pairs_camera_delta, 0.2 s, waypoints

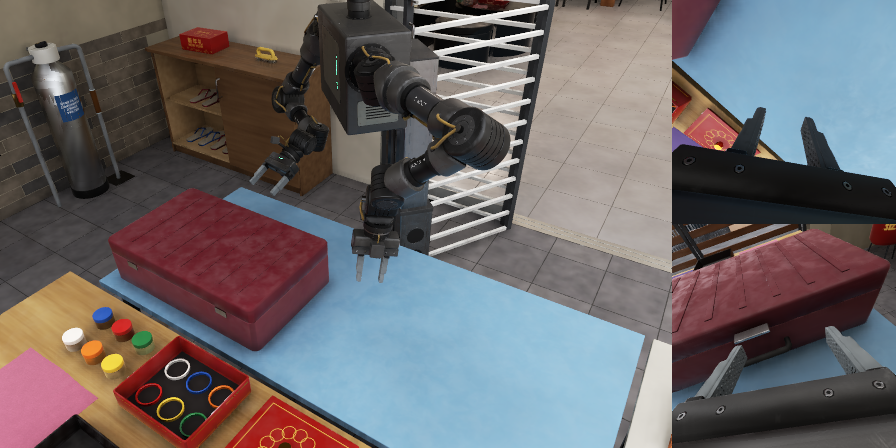R -241 -126 1783, -61 75 -26, -72 -38 58, 98. L 86 132 1348, -10 90 43, 99 7 9, 45. Base. Camera 1104, -3 -81 -58

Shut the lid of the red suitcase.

R: position x=-15 y=-17 z=+7 rotation rx=+2.6 ry=+2.8 rz=-0.4 | L: position x=+0 y=+1 z=+0 | base forward=+0 left=+0 turn_left=+0.0
